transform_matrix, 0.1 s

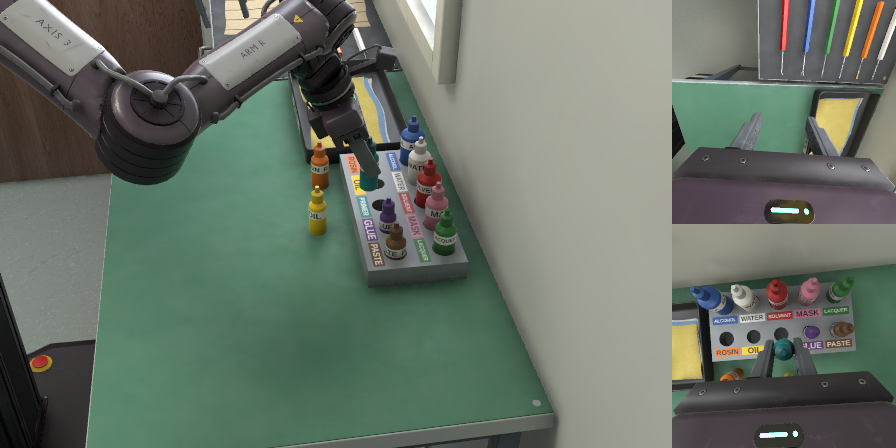R 561 -116 917, 42 -1 -91, 0 -100 1, 26. L 373 333 950, 21 -1 -98, 98 0 21, 60. Base. Camera 383 -1126 1610, 10 78 -62, 99 -13 -1
right matrix: 0.909 0.001 0.416 0.561 0.003 -1.000 -0.005 -0.116 0.416 0.006 -0.909 0.917; gripper: 0.026
left matrix: -0.003 0.979 0.206 0.373 1.000 0.005 -0.007 0.333 -0.008 0.206 -0.979 0.950; gripper: 0.060
base: 0.000 0.000 0.000

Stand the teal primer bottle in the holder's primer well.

right matrix: 0.908 0.001 0.419 0.574 0.002 -1.000 -0.002 -0.112 0.419 0.003 -0.908 0.907; gripper: 0.022
left matrix: -0.003 0.979 0.206 0.373 1.000 0.004 -0.006 0.332 -0.007 0.206 -0.979 0.950
